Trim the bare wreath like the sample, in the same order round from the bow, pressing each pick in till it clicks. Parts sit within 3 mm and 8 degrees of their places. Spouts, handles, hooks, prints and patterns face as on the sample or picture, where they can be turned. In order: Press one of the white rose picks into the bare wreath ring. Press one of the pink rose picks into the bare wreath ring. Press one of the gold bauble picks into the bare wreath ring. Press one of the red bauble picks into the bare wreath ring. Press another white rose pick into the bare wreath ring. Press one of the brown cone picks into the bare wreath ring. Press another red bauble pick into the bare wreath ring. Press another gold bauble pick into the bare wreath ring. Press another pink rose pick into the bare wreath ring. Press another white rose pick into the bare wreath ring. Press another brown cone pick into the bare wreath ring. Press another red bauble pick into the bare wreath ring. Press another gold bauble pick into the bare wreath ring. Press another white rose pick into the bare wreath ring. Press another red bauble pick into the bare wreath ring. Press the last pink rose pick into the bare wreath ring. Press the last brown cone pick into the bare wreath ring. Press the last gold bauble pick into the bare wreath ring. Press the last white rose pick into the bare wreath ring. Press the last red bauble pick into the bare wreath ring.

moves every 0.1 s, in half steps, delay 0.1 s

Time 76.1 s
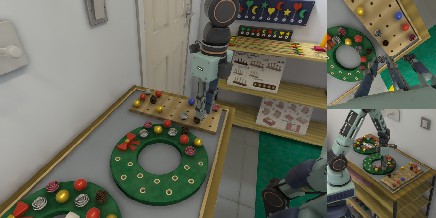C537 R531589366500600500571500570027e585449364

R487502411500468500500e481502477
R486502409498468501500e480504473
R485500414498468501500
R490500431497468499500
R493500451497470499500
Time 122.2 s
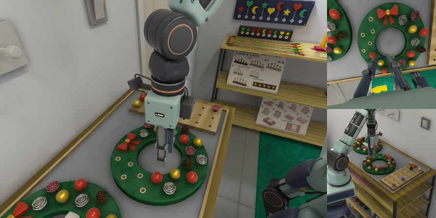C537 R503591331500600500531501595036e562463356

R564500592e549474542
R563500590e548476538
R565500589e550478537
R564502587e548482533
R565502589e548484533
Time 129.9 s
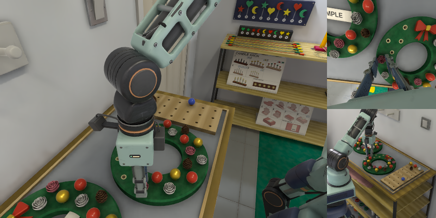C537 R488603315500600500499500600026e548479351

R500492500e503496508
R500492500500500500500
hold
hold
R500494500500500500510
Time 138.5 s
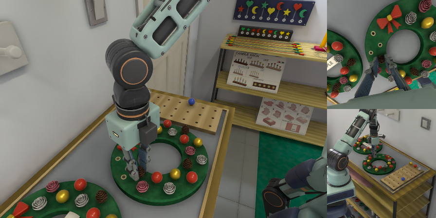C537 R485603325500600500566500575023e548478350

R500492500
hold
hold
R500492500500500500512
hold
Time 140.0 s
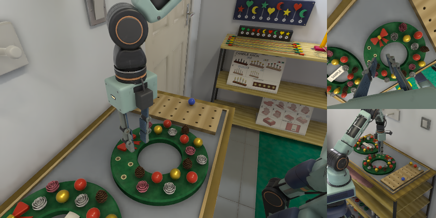C537 R483591342500600500573500568035e554472357

R487502605500514500500
R487500605500514500500
R487500605500512500500
R487502605502512499500
R487504605502514499500e499532545
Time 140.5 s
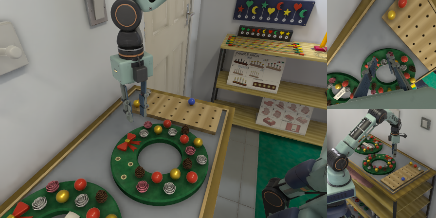C537 R479591371500600500581500558035e556476369

R486502605500514500500
R487502605501514502500
R488504596501514502500
R490504578500514500500
R494506558502514499500
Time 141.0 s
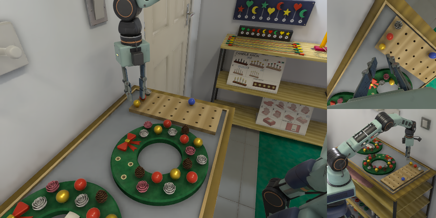C537 R476592398500600499588500547035e555486380

R496504536503510501500
R497502514
R499500503
hold
hold
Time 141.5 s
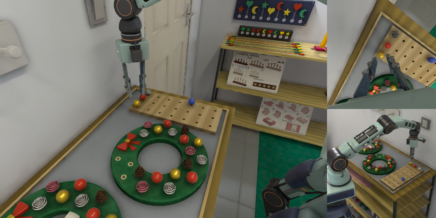C537 R475593405500600500591500542035e554491382

R499520498
R499540498
R499548498
R497542499
R500530500500502500500
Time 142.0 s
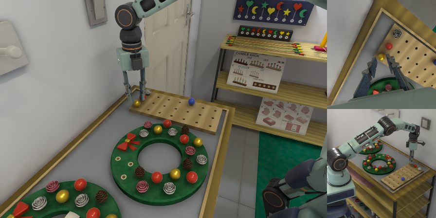C537 R475601404500600500591500542035e553494383

R500518500
R500508500500500500500
hold
hold
R500498500500500500481
hold
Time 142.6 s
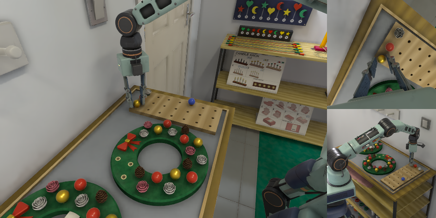C537 R475604404500600500591500541035e552497383

hold
hold
hold
hold
R500496500
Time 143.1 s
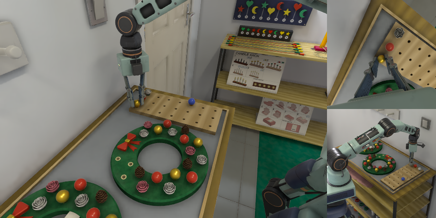C537 R475604404500600500591500541025e552497383

R500480500
R499458498500498500500
R501438485500492500500
R500430466500486500500
R500448432500482500500
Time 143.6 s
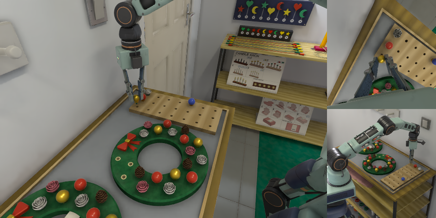C537 R475594402500600500590500545025e554489381

R500474402499480498500
R498494390499482498500e498470465
R497498388499482498500e496478465
R499500387500482500500
R499500387500482500500
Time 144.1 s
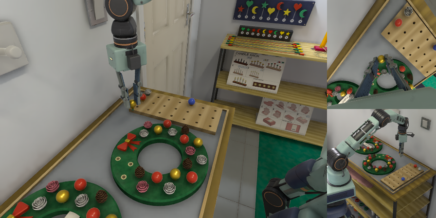C537 R475588378500600500581500558025e554481373

R499500387497482499500
R497500388497480499500
R500502391498480501500
R500500391500482500500
R499500394500482500500
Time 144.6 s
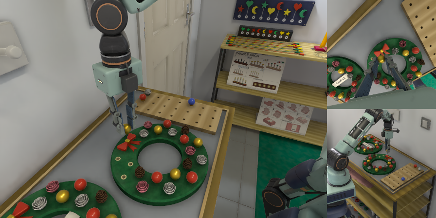C537 R475589348500600500569500572025e551477360

R496500403500482500500
R499500428498482501500
R500500449498482501500
R501500474
hold
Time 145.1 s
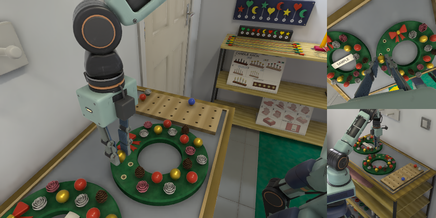C537 R475588325500600500556500583025e549477350

hold
hold
hold
R500520500500498500500
R503542501e488522507
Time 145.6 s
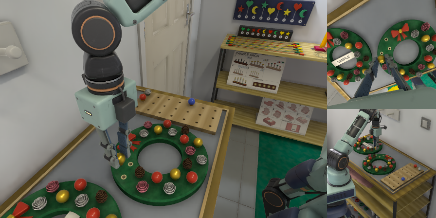C537 R475588324500600500555500583025e549477350

R503550501
R501546502
R500536500
R500528500
R500524500
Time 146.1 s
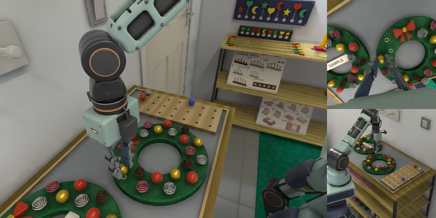C537 R475600324500600500555500584025e545483350

R498524501
R498524501
R499530503
R499532503
hold
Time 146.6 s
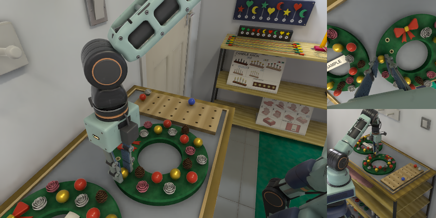C537 R475602324500600500555500584025e544485350

hold
R501512502
R500496500
R500492500
hold
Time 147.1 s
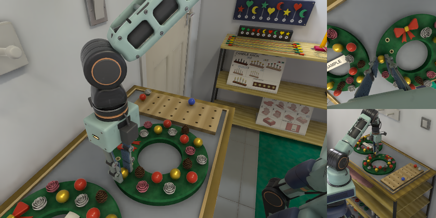C537 R475602324500600500555500584025e545484350

hold
R500492500500500500510
hold
hold
hold
R500492500
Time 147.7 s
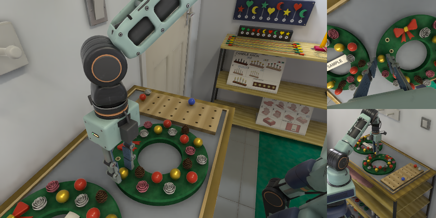C537 R475601324500600500555500584035e545484350

R500472500
R502456516500504500500
R506454545500510500500
R508466574500514500500
R509484595499516498500e520488548
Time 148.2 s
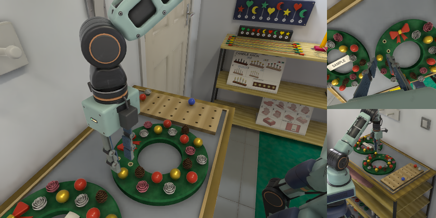C537 R475593328500600500557500582035e548479352

R509498601499516498500e517498553
R510502603500514500500e516498549
R511500605502514499500e517498545
R510500607502516499500
R509502605500516500500
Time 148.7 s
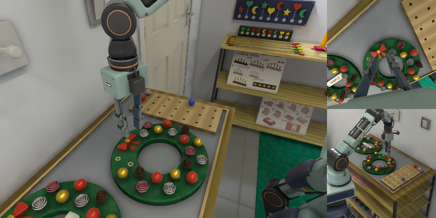C537 R478591356500600500568500573035e553477365

R510502603500514500500
R511500607500514500500
R511502605500514500500
R511502605502514499500
R510500603502516499500
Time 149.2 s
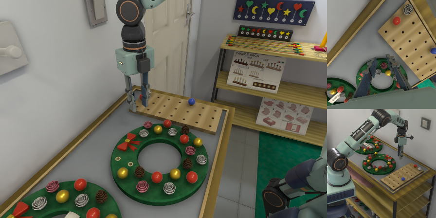C537 R481592385500600499578500563035e557479377

R510502607500516500500
R509502605501514502500
R509504601502514499500e508538540
R509502595502514499500
R509504582500516500500
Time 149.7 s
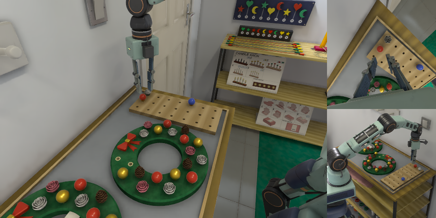C537 R483592413500600500586500551035e560487387

R505504560501516502500
R502504535503512501500
hold
R501500502
hold
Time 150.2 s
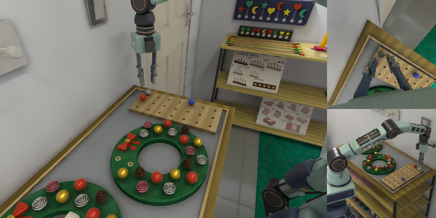C537 R484593427500600500591500541035e560494392

R500500500500500500500
hold
hold
R498518501
R498538501
R498548501
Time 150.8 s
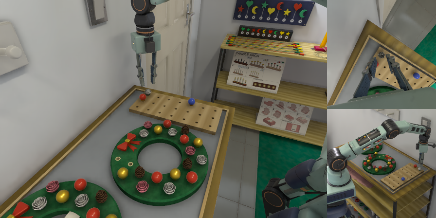C537 R484595427500600500591500541035e559496392

R500544500
R500532500
R500518500
R500506500
hold
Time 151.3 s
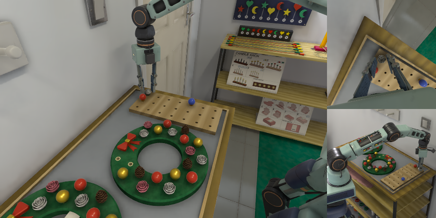C537 R484604427500600500591500541035e558500393

R500500500500500500482
R500500500
hold
hold
hold
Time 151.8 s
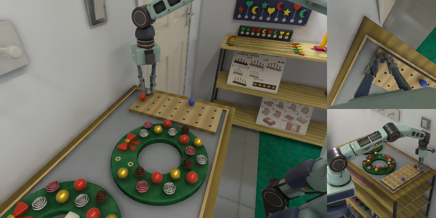C537 R484604427500600500591500541027e558500393

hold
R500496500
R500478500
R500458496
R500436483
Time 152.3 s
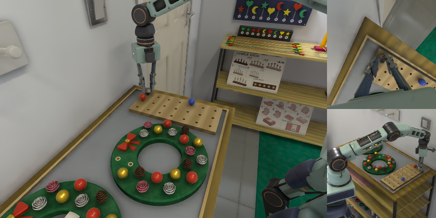C537 R484601427500600500591500541026e558499393

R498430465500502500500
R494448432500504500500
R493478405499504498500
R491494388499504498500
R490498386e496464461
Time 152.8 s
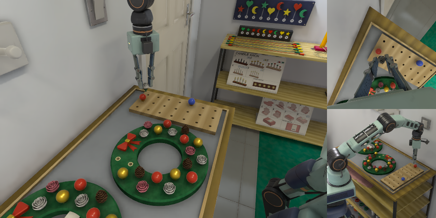C537 R483589410500600501592500539026e560485386

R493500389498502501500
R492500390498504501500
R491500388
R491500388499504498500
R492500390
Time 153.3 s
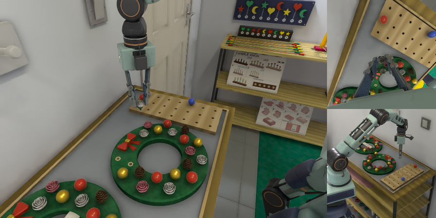C537 R481589379500600501593500536028e558476373

R492500390498502501500
R490500386498504501500
R491500388
R492500396500502500500
R493500407498504501500e490500461
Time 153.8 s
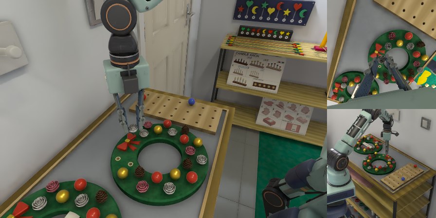C537 R478589346500600500594500533026e553473356

R495500427e492502473
R497500450500502500500e494502479
R499500475
R499500492
R500500500498500501500
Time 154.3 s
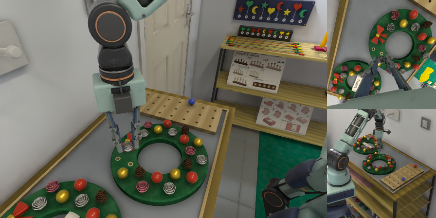C537 R478589334500600501595500531026e552473351

hold
hold
R500520500
R501540502
R499550503
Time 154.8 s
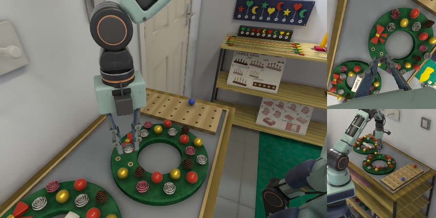C537 R478592334500600500595500531026e551474351

R500546500
R500536500
R500526500
R500522500
R500524500
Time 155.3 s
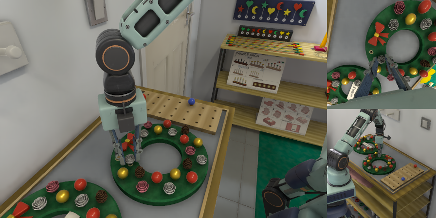C537 R478602335500600500595500531026e548479351

R500524500
R500530500
hold
hold
R500512500
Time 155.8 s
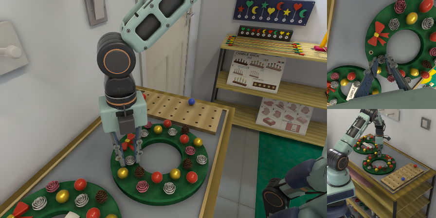C537 R478603335500600500595500531026e547481350

R500496500
R500492500
hold
hold
R500492500500500500510
R500492500500500500509
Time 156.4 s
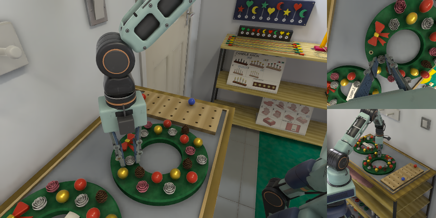C537 R478603335500600500595500531026e547480350

hold
hold
R500492500
R500472500
R502456516
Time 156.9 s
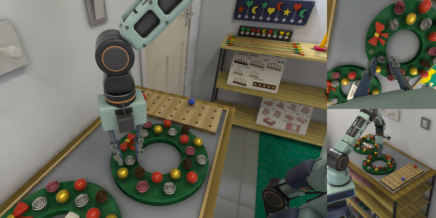C537 R478601335500600500595500531036e548479350

R501454544
R502464574
R503482595
R504498605e513506557
R503502607e511512558
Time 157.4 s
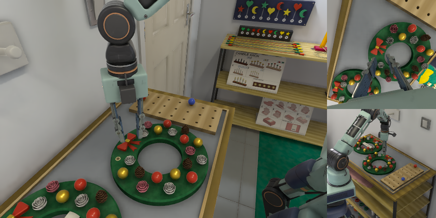C537 R478591349500600500595500531036e552474357

R502502610500498500500e511514553
R503502606e510516550
R503500606e509518548
R503500607e508522546
R503502607e508526544
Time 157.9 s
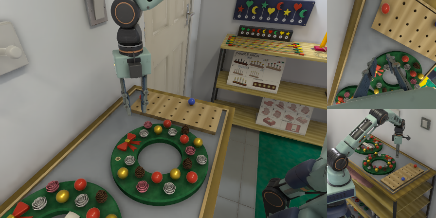C537 R479591378500600499595500532036e555478372

R503502607e508530544
R504504603502498499500
R504504597
R501504583
R501506559
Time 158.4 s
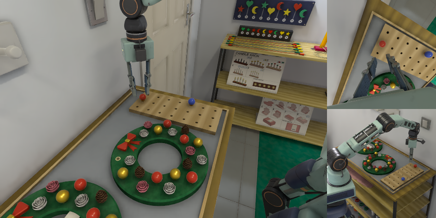C537 R479592407501600500594500533036e557487384

R500504536
R501502515
hold
hold
hold
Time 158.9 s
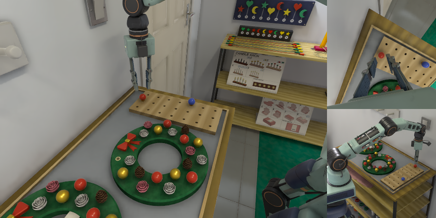C537 R480593416500600500594500533036e557492387

R499518498
R499538498
R497548499
R497544499
R499530498
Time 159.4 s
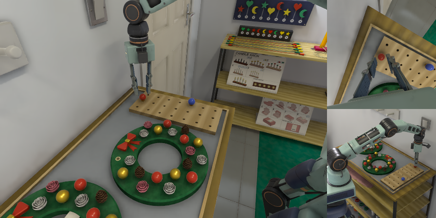C537 R479599416500600500594500533036e555495387

R500516500
R500506500
hold
hold
R500500500500500500480
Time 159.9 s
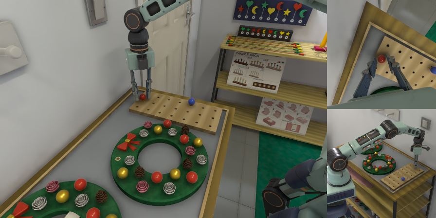C537 R479604415500600500594500533036e554498387

hold
hold
hold
hold
hold
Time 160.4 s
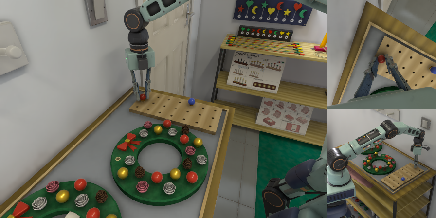C537 R479604415500600500594500533025e554498387

R500496500
R500480500
R499458498
R499438485
R496430467
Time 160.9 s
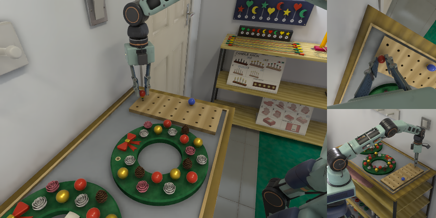C537 R479598415500600500595500533025e555495387

R490448438
R486474409e498464467
R485494395
R484498393
R483500391
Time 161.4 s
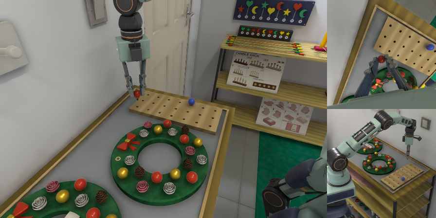C537 R476589394500600500594499533025e556484379

R483500391
R482500394
R483500391
R485500395498500501500
R485500395
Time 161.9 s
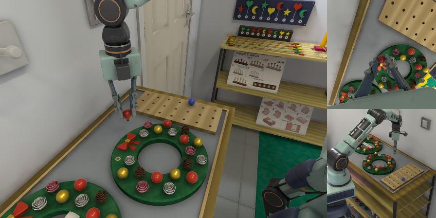C537 R472589364500600500594499533025e551480365

R485500401
R485500407e486508461
R489500429
R493500451
R495500474
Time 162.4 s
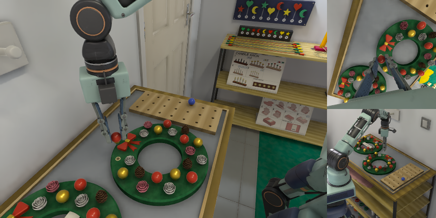C537 R469588341500600500594500533025e548481353

hold
hold
hold
R501520502
R501540502
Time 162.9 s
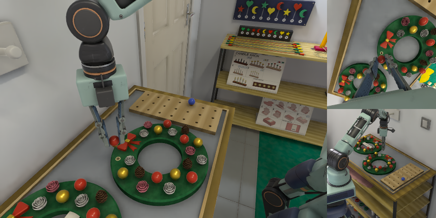C537 R468589339500600500594500533025e547481352

R501552502
R500546500
R500536500
R500528500
R500524500
